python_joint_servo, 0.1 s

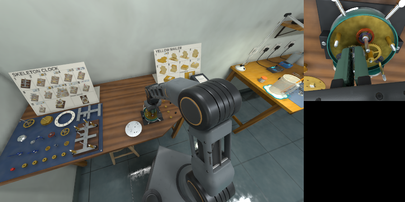R joints -43 25 110 0 45 -6, 375 294 59, 0 1 -100, -75 66 0, 6. Torso joints 472. Base. Head 17 52. Camera 12 189 643, 59 18 -79, 29 -96 0
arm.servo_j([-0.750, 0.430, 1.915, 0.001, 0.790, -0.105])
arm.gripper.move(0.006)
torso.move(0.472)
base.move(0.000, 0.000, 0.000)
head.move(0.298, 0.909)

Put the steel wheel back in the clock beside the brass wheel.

arm.gripper.move(0.016)
